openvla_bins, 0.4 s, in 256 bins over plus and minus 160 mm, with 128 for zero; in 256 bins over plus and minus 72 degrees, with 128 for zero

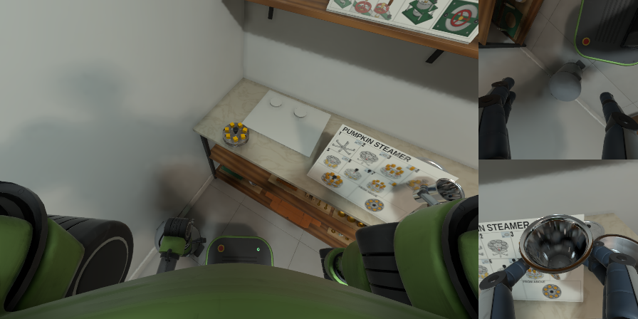R 657 117 568, 47 -45 76, 84 48 -24, 56, tips 0 -38 145, 12 36 147, -12 35 146. L -228 361 794, -8 23 97, 4 97 -23, 126, tips 0 75 145, 12 -74 147, -12 -74 147. Base. Camera 1645, 0 -50 -87

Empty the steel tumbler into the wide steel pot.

67 99 164 127 122 115 84 128 128 128 128 128 128 128 128 128 128 128 128 128 128 128 255 128 128 128 128 128 128 128 128 128 128 128 128
